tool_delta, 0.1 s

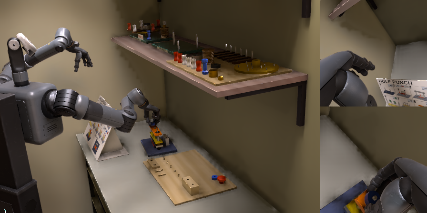R -108 822 2086, -1 100 0, 81 1 58, 20, tips 14 28 123, 25 64 124, 6 67 125, -13 42 57. L -472 467 2107, 0 100 0, -49 0 -87, 96, tips 17 13 122, 29 -106 123, 6 -107 125, -18 -107 121. Base. Camera 1779, -2 33 94, 100 7 0

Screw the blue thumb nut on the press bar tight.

R498501500500500535484t507526491i499491496m500486495r500500500 L501500500 B500500500
